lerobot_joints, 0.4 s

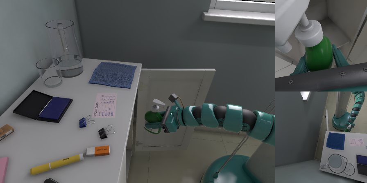R joints 26 -6 -30 32 -52 -11 -4, 469 -434 675, 46 -71 -53, -84 -55 0, 51. Torso joints 574. Camera 820 -60 1237, -46 -63 -62, -82 57 4
{"j1.pos": 26.5, "j2.pos": -6.2, "j3.pos": -30.0, "j4.pos": 32.1, "j5.pos": -51.9, "j6.pos": -11.5, "j7.pos": -3.8, "grip.pos": 46, "t1.pos": 574.2}

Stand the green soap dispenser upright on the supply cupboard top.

{"j1.pos": 26.9, "j2.pos": -6.3, "j3.pos": -29.8, "j4.pos": 32.0, "j5.pos": -51.5, "j6.pos": -11.4, "j7.pos": -3.9, "grip.pos": 40, "t1.pos": 617.6}
